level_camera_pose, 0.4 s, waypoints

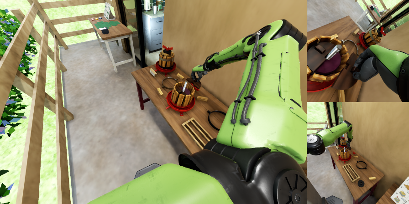R 323 508 603, 23 97 4, -53 9 84, 12, tips 15 33 124, 24 60 125, 6 59 126, -10 43 56. Base. Head -23 53. Camera 767, 0 80 61, 100 0 0
R581627401523597504447509584012t500500500i500500500m500500500r500500500 B500500500 E500500

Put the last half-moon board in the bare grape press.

R572632399522598501451510587000t502511497i498493498m499494497
